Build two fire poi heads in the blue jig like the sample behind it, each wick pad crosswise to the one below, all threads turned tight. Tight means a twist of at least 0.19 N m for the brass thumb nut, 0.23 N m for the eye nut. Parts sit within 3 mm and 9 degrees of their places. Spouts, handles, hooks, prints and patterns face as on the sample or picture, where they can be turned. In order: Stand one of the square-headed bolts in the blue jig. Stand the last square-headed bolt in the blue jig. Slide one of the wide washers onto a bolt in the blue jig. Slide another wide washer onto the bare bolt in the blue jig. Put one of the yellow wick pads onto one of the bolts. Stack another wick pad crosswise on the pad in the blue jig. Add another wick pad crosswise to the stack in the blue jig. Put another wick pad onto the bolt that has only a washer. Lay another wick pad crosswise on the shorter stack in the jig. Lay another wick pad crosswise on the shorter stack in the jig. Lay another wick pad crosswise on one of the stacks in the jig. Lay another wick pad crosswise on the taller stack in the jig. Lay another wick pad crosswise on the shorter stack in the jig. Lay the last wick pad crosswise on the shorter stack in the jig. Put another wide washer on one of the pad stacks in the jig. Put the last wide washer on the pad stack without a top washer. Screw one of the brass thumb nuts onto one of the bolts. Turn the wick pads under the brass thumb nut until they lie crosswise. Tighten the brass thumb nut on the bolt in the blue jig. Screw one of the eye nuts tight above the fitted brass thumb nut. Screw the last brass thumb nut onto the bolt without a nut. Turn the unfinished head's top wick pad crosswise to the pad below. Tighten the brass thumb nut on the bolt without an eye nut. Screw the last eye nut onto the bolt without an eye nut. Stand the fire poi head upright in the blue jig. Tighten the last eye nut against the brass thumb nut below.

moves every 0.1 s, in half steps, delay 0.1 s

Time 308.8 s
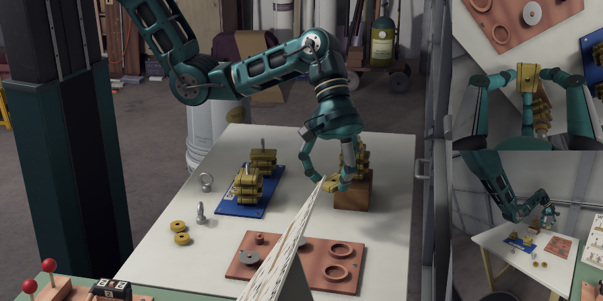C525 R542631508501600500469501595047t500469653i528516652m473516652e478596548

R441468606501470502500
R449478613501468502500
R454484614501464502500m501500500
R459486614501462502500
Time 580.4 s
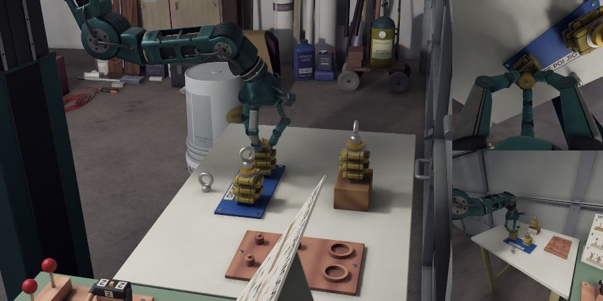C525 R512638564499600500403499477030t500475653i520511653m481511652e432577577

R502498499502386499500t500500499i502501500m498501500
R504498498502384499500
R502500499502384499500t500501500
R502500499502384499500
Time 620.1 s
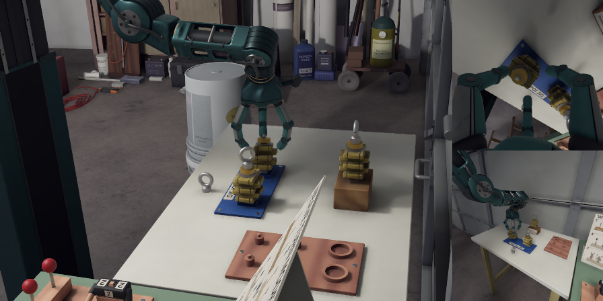C525 R513637564500600500495500400072t500455652i538522653m462522653e451567568

R497500499503492501500
R498500501501490502500
R500500500500488500500
R500500500500488500500
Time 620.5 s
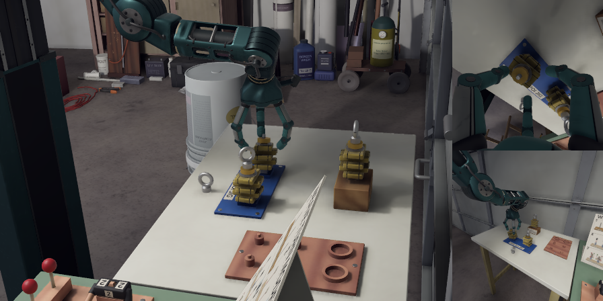C525 R512637564499600500502500400072t500456652i538522653m462522653e452566567

R500500500500490500500
R500498500500490500500
hold
R500500500
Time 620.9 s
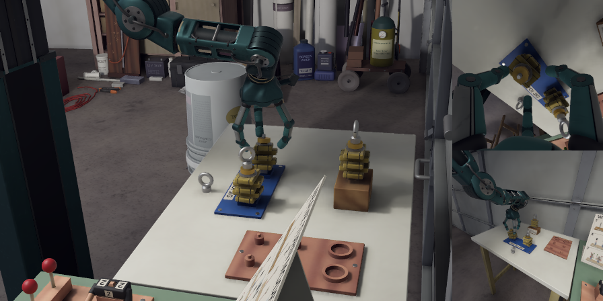C525 R513637564500600501509501400072t500456652i538522653m462522653e453565567

hold
hold
R502498504494504501500t500503500i497498500m503499500
R503496510487508500500t500508500i492496500m507496500
R503496514480512501500t500512500i489494500m510494500
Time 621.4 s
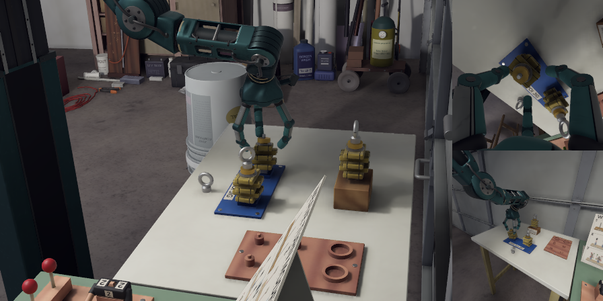C525 R513637565499600499508499400071t500456652i538522653m462522653e453565568

R502498517479514502500t500512500i489494500m511494500
R504500518479514502500t500503500i495497499m505497499
R504502516479512502500t500513496i482490493m518490493
R504500513483510502500t500504500i498499500m503498500
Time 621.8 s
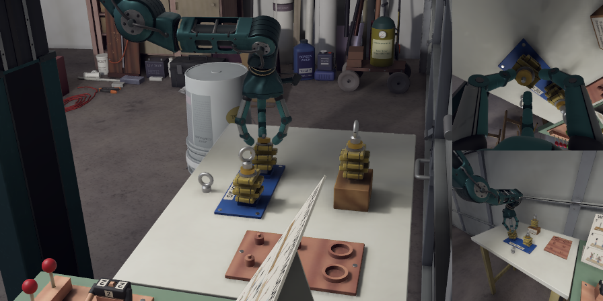C525 R513637567497599484499484401046t500469652i526515653m473516652e451568573

R503502510489506501500t500510497i489493496m511494496
R500504504496504500500t500497502i506503503m495503503
R498504501497502499500
R500504500i507504503m493504503
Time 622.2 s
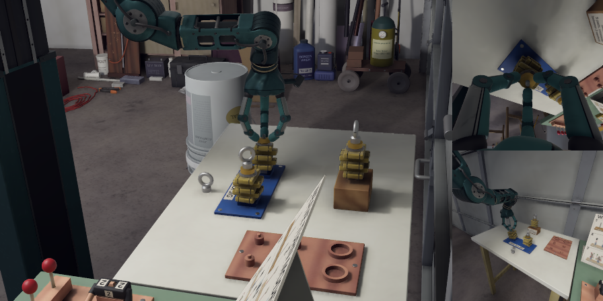C525 R514637569495597476494475403027t500477650i518510650m482511650e451568576

Rm497502501
hold
hold
hold
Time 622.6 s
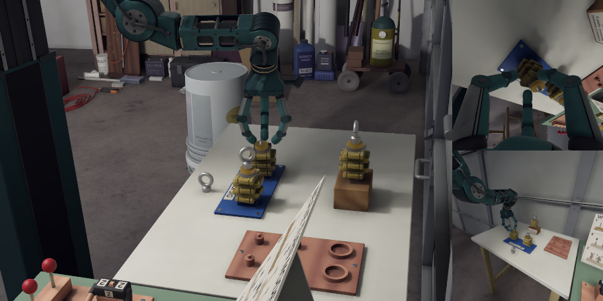C525 R514638569496597475494475403039t500472652i524514653m476514652e451568577

hold
hold
R499500498t500498500i502501500m498501500
R499498498503498501500t500492500i507504500m494504500
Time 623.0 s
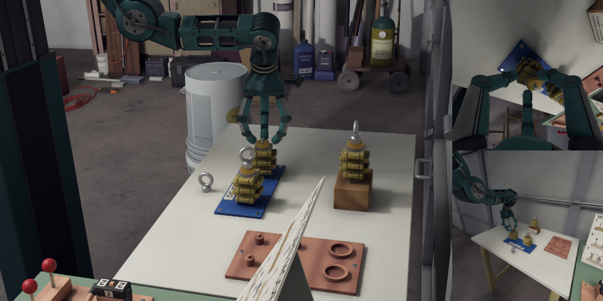C525 R514638569496597475494475403040t500472652i524514653m475514652e451568576

R497496495507494501500t500487500i511506500m489506500
R498494492511490499500t500487500i512507500m488507500
R498496487515488499500t500491500m492505500
R497498486520484499500
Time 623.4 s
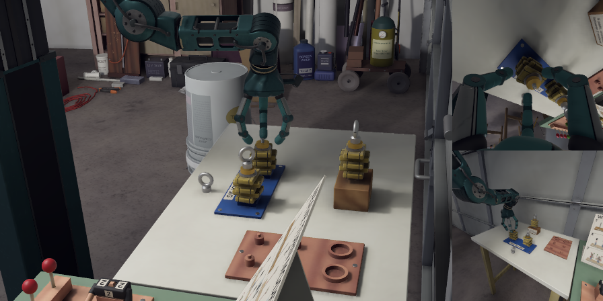C525 R513637568497598479498479402062t500460652i534520653m466520653e451568575

R496500484520482499500
R496500484520482499500
R497502486517486498500
R497502490513490498500
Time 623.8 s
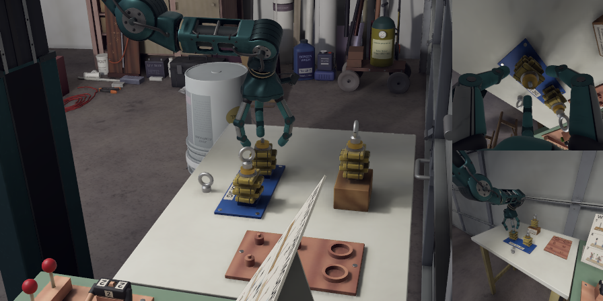C525 R513637566499600493510493401071t500456652i538522653m462522652e453566570

R497502495506494499500
R499502498504496500500
hold
hold
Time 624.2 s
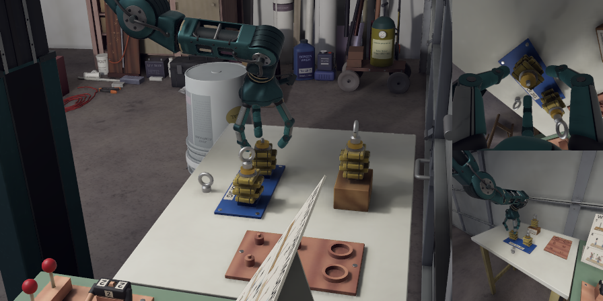C525 R512637564500600500515500401071t500456652i538522653m462522652e454564567

hold
R499520498
R501542497
R501550497
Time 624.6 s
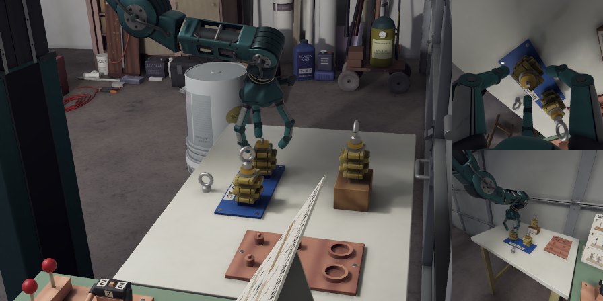C525 R513639564500600500515500401071t500456652i538522653m462522652e455564567

R501544497
R501528497
hold
R500500500
